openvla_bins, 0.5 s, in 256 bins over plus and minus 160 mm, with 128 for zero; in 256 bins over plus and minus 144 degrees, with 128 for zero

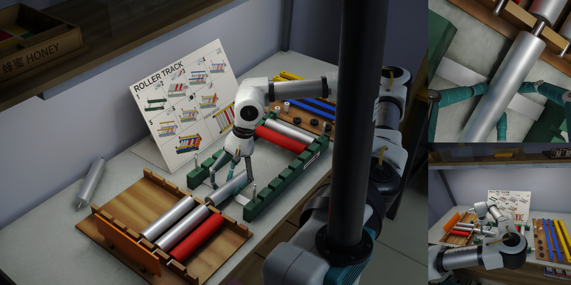R 42 133 1415, -17 78 60, -75 -49 43, 46, tips 0 -25 202, 26 18 200, -25 19 201. Base. Camera 1815, -1 -79 -61

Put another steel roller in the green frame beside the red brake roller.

128 128 128 128 128 128 15 128 139 124 121 112 123 134 111 123 128 128 128
